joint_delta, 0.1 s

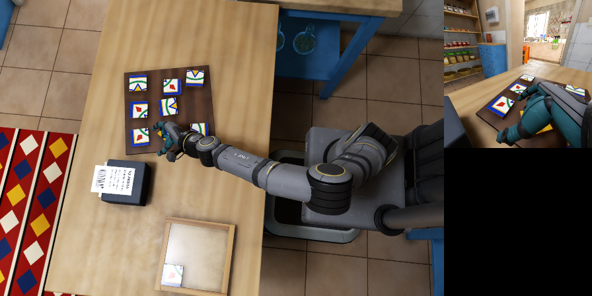R joints -53 47 -56 105 -18 1 125, 627 8 62, 64 25 -72, 36 -93 0, 45, tips 13 0 105, 13 78 105, 5 37 62. Torso joints 523. Base. Camera 395 270 1032, 4 -26 -97, -99 -11 -1

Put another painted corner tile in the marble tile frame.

R594573554345534591512499t500501500i500500500m500500500 B500500500
